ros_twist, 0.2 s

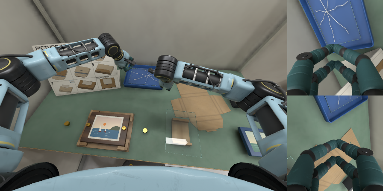R 501 -131 154, 47 -27 -84, 73 -43 54, 0, tips 19 -2 130, 19 7 131, -19 5 131, -19 -4 131. L 641 95 152, 47 -21 -86, -72 47 -51, 0, tips 19 2 129, 19 -7 131, -19 -5 131, -19 4 131. Base. Head 0 55. Camera 126 0 576, 57 0 -82, 0 -100 0

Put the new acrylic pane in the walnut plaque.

right_twist: {linear: {x: -0.105, y: 0.052, z: 0.011}, angular: {x: 0.00, y: -0.12, z: -0.40}}
right_gripper: {position: 0.000}
right_thumb: {thumb_x: 0.000, thumb_y: 0.000, thumb_z: 0.000}
right_index: {index_x: 0.000, index_y: 0.000, index_z: 0.000}
right_middle: {middle_x: 0.000, middle_y: 0.000, middle_z: 0.000}
right_ring: {ring_x: 0.000, ring_y: 0.000, ring_z: 0.000}
left_twist: {linear: {x: 0.029, y: -0.035, z: 0.008}, angular: {x: -0.24, y: -0.03, z: -0.79}}
left_gripper: {position: 0.000}
left_thumb: {thumb_x: 0.000, thumb_y: 0.000, thumb_z: 0.000}
left_index: {index_x: 0.000, index_y: 0.000, index_z: 0.000}
left_middle: {middle_x: 0.000, middle_y: 0.000, middle_z: 0.000}
left_ring: {ring_x: 0.000, ring_y: 0.000, ring_z: 0.000}
cmd_vel: {linear: {x: 0.000, y: 0.000}, angular: {z: 0.00}}
head: {pan: 0.00, tilt: 0.00}
